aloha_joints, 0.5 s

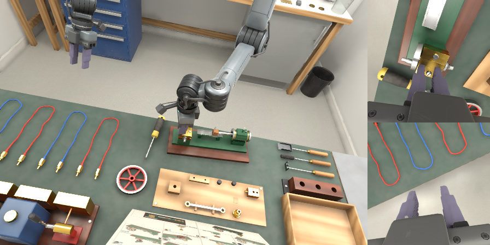R joints -25 11 9 124 -44 -69 45, 357 -280 201, 42 0 -91, 0 -100 0, 40. L joints 4 5 -8 85 -78 -84 -157, 380 159 98, -1 0 -100, 89 47 -1, 15. Torso joints 786. Base. Camera 858 271 768, -60 -14 -79, -38 92 13
[0.076, 0.088, -0.144, 1.479, -1.361, -1.467, -2.732, 0.16, -0.440, 0.198, 0.162, 2.163, -0.765, -1.202, 0.779, 0.42, 0.786, 0.000, 0.000, 0.000]

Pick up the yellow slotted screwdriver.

[-0.023, -0.117, 0.072, 1.649, -1.198, -1.694, -2.716, 0.58, -0.439, 0.199, 0.160, 2.163, -0.764, -1.202, 0.779, 0.42, 0.786, 0.000, 0.000, 0.000]
